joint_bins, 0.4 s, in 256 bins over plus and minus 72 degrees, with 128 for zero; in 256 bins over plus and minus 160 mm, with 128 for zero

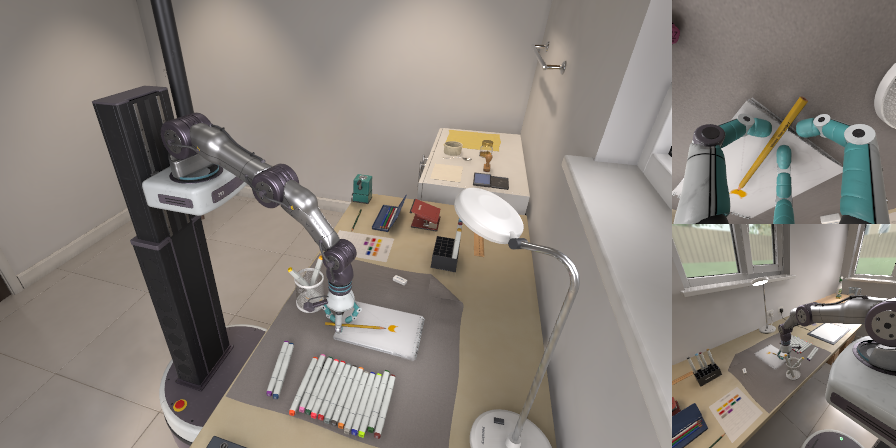R joints 13 98 38 43 -115, 516 -100 12, 0 0 -100, -21 98 0, 27, tips 0 -20 111, 17 10 111, -17 10 111. Torso joints 756. Camera 765 -816 795, -29 80 -52, 94 33 -2

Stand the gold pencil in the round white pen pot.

128 128 129 128 128 40 128 132 128 125 125 128 132 126 128 128
